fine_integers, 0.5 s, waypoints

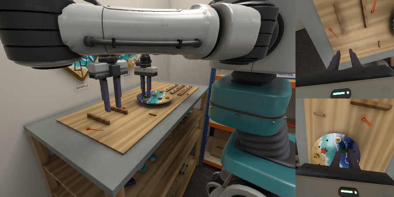R 537 -27 60, 1 0 -100, 99 15 1, 26. L 419 285 121, 0 0 -100, -2 -100 0, 37. Base. Camera -15 566 334, 63 -69 -35, -75 -67 -2
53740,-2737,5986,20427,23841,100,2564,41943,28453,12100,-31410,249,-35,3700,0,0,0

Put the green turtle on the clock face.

53739,-2745,5794,20414,23835,99,3664,41943,28457,12076,-31409,250,-35,3700,-2,-6,-2
